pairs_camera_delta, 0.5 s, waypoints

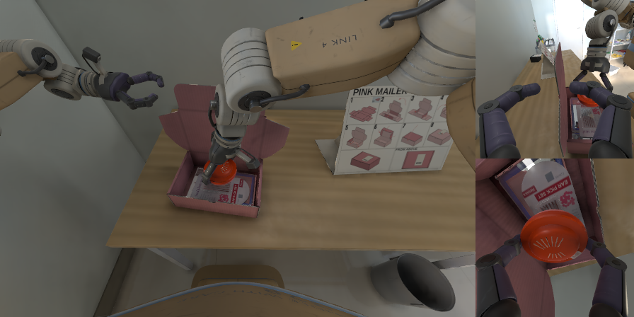R -52 31 470, -21 51 83, -60 61 -52, 85, tips 0 -53 146, 0 48 147. L -196 -174 416, 100 8 3, -5 82 -57, 39, tips 0 28 130, 0 -28 130. Base. Head 0 49. Camera 503, 0 -65 -76

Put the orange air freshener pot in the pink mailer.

R: position x=+2 y=+11 z=+30 grip=-15 thumb thumb_x=+0 thumb_y=+16 thumb_z=+0 index index_x=+0 index_y=-23 index_z=-2 | L: position x=+1 y=+0 z=+0 rotation rx=+0.1 ry=+0.0 rz=+0.1 grip=-1 index index_x=+0 index_y=-1 index_z=+0 | base forward=+0 left=+0 turn_left=+0.0 | head pan=+0.1 tilt=+0.0
